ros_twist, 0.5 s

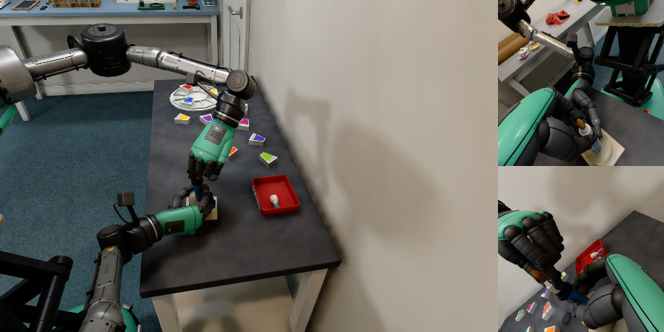R 479 164 880, 33 93 -14, 94 -34 -5, 16, tips 14 30 124, 24 60 125, 5 62 126, -10 43 55, -22 42 51. L 480 169 929, -23 12 -96, 49 87 0, 5, tips 17 -32 124, 17 -59 126, 6 -45 62, -10 -43 56, -22 -42 51. Camera 485 -375 1409, 16 75 -65, 98 -17 4

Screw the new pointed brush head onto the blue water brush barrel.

right_twist: {linear: {x: 0.000, y: 0.000, z: 0.000}, angular: {x: 0.00, y: 0.00, z: 0.00}}
right_gripper: {position: 0.001}
right_thumb: {thumb_x: 0.000, thumb_y: 0.000, thumb_z: 0.000}
right_index: {index_x: 0.000, index_y: 0.000, index_z: 0.000}
right_middle: {middle_x: 0.000, middle_y: 0.000, middle_z: 0.000}
right_ring: {ring_x: 0.000, ring_y: 0.000, ring_z: 0.000}
right_little: {little_x: 0.000, little_y: 0.000, little_z: 0.000}
left_twist: {linear: {x: -0.001, y: 0.000, z: 0.000}, angular: {x: 0.02, y: 0.01, z: -0.67}}
left_gripper: {position: 0.000}
left_thumb: {thumb_x: 0.004, thumb_y: -0.021, thumb_z: -0.010}
left_index: {index_x: 0.004, index_y: 0.019, index_z: -0.012}
left_middle: {middle_x: 0.000, middle_y: 0.000, middle_z: 0.000}
left_ring: {ring_x: 0.000, ring_y: 0.000, ring_z: 0.000}
left_little: {little_x: 0.000, little_y: 0.000, little_z: 0.000}
